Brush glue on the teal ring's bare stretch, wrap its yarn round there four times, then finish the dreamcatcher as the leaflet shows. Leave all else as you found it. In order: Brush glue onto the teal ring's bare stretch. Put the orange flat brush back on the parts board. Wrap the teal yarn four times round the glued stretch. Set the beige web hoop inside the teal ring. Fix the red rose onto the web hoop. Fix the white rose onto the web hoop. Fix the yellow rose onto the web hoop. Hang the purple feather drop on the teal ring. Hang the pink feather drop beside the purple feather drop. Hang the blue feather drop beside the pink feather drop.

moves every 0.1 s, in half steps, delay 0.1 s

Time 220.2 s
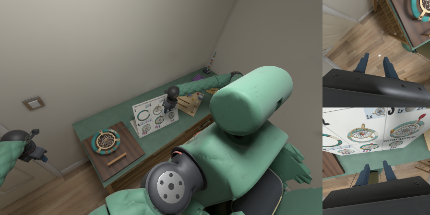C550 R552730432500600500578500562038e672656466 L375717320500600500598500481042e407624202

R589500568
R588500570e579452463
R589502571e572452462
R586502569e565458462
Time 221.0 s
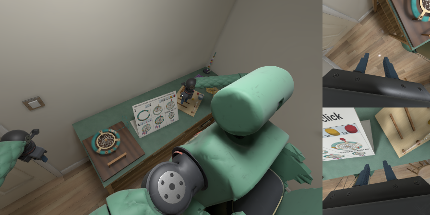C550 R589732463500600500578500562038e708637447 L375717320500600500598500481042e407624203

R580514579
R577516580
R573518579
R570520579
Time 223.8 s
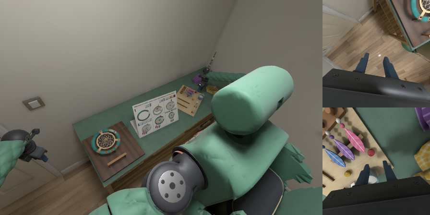C550 R653771549500600500578500562038e700648452 L375716320500600500598500481042e407624202

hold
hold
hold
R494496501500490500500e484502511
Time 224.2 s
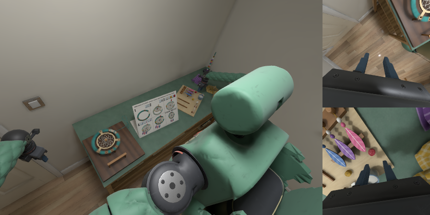C550 R653770548500600500578500562038e700647452 L375716320500600500598500481042e407624202

R489496504500482500500
R485496509500476500500
R483496509500472500500
R483496509500470500500
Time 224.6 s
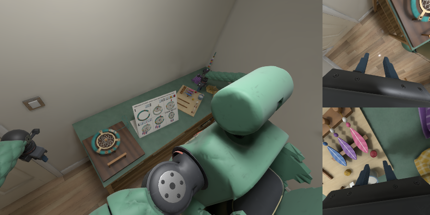C550 R651770550500600500571500571038e698648453 L375716320500600500598500481042e407624202

R485496509502472501500
R488496506502480501500
R490496503501486498500
R494496501501492498500
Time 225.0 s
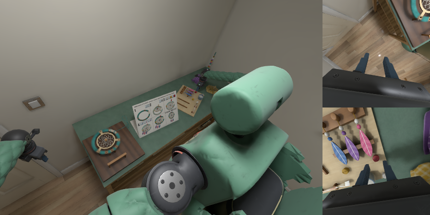C550 R648770552499600500555500583038e696649454 L375716320500600500598500481042e407624202

hold
hold
hold
hold
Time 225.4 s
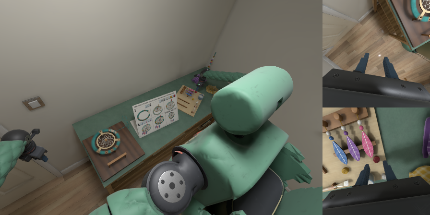C550 R647770553500600500552500585038e695649455 L375716320500600500598500481042e407624202

R501514498
R503534500
R501538498
R501532498
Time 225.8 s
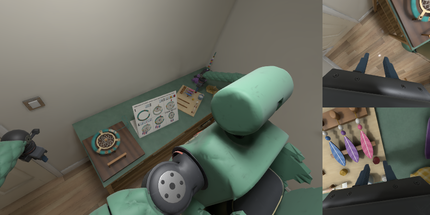C550 R647774553500600500552500585038e693652455 L375716320500600500598500481042e407624202

R501526498
R501520498
R500508497
hold
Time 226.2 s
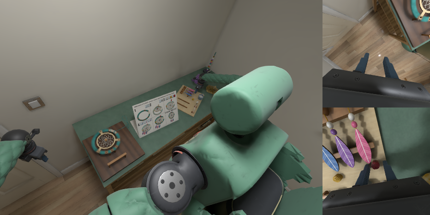C550 R648781553500600500552500585038e691655456 L375716320500600500598500481042e407624202

hold
R500496497500500500462
hold
hold
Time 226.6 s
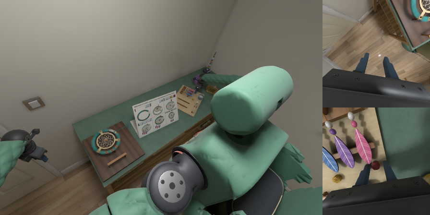C550 R647782553500600500552500585038e691656456 L375716320500600500598500481042e407624202

hold
hold
hold
hold
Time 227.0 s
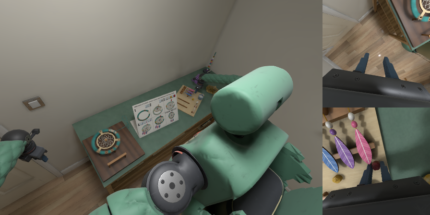C550 R647782553500600500552500585023e690656456 L375716320500600500598500481042e407624202

hold
R501460498
R500424497e517464498
R500400497e524454495
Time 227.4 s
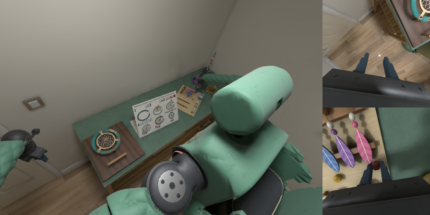C550 R647779553500600500552500585023e692654456 L375717320500600500598500481042e407624202

R490396497e519462495
R460410502e500478507
R427440507499502502500
R400466509
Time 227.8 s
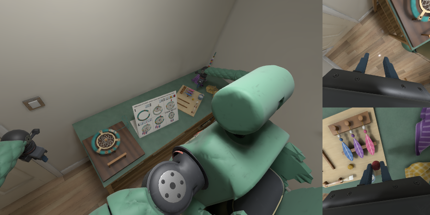C550 R644759553500600500552500585023e698644454 L375716320500600500598500481042e407624202

R397484509500502500500
R390494506500504500500
R394494504
R394492497500502500500
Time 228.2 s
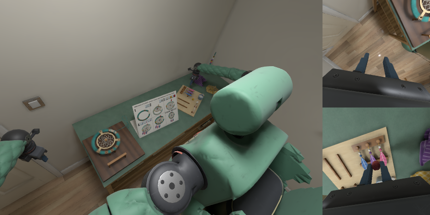C550 R621755555500600500554500584023e688647460 L375717320500600500598500481042e407625203

R393490491500504500500e426518534
R396492481e431516530
R391492474502504501500e432518529
R397494466e442518523
